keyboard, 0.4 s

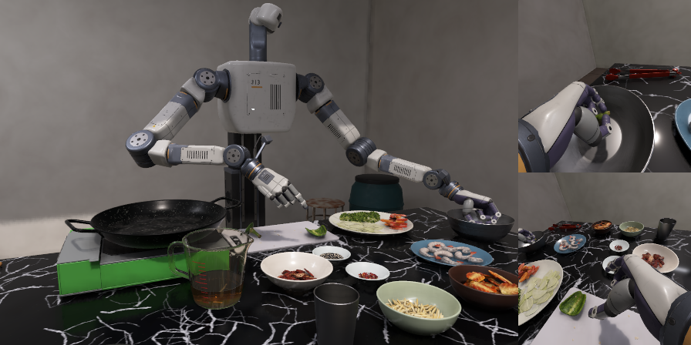R 106 256 1070, 59 74 31, 46 1 -89, 58, tips 15 -3 124, 15 97 125, 6 44 74, -9 40 66, -21 39 59. L 712 351 1110, 1 83 -56, -89 26 37, 1, tips 18 -34 107, 19 -55 108, 7 -44 67, -10 -42 60, -22 -41 54. Base. Camera 393, 0 15 99, 100 1 0

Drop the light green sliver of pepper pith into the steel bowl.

L> r6 z17 thumb -1 9 1 index -2 -14 0 middle 0 1 5 ring 0 1 5 little 0 2 3
